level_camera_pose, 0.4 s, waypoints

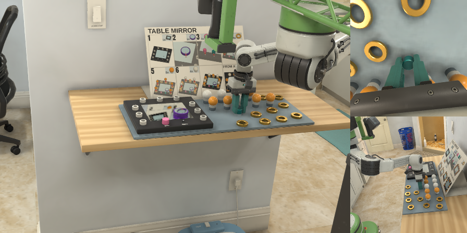R 278 704 1644, 0 100 0, -96 0 -29, 23. Base. Camera 730, 2 41 91, 100 -5 0
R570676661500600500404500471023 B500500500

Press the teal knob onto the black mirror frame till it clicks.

R560668654500600500404500471000
